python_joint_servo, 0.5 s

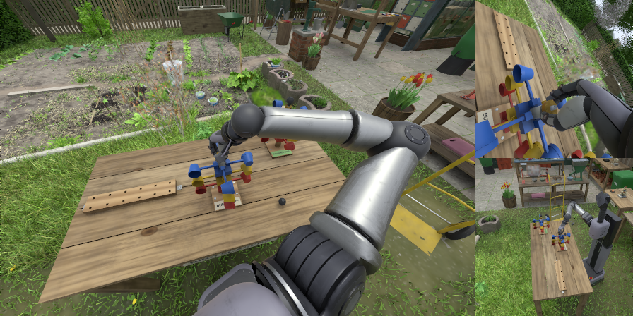R joints 153 74 43 132 -94 -65 45, 422 -178 263, -2 0 -100, 98 21 -2, 21, tips 13 24 104, 21 57 105, 5 60 105, -8 35 48. Torso joints 757. Base. Head -33 50. Camera 115 -43 645, 54 -35 -77, -54 -84 0
arm.servo_j([2.663, 1.295, 0.757, 2.312, -1.644, -1.127, 0.794])
arm.gripper.move(0.021)
arm.move_thumb(0.013, 0.024, 0.104)
arm.move_index(0.021, 0.057, 0.105)
arm.move_middle(0.005, 0.060, 0.105)
arm.move_ring(-0.008, 0.035, 0.048)
torso.move(0.757)
base.move(0.000, 0.000, 0.000)
head.move(-0.576, 0.871)

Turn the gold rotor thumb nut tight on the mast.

arm.servo_j([2.555, 0.741, 0.800, 2.173, -1.518, -1.615, 2.239])
arm.gripper.move(0.006)
arm.move_thumb(0.014, 0.040, 0.099)
arm.move_index(0.019, 0.048, 0.103)
arm.move_middle(0.005, 0.049, 0.102)
head.move(-0.573, 0.871)
